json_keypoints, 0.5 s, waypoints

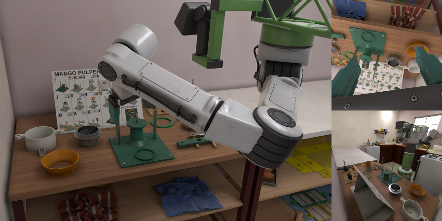R 390 427 366, 47 -8 -88, -26 94 -22, 94. Base. Camera -360 632 703, 85 -35 -40, -36 -93 4
{"arm": {"points": [334.0, 436.9, 471.6, 404.8, 373.6, 378.7, 375.3, 480.7, 353.1]}, "base": [0.0, 0.0, 0.000]}

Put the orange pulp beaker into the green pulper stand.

{"arm": {"points": [417.9, 447.8, 419.7, 532.7, 382.8, 435.6, 529.7, 456.0, 348.3]}}
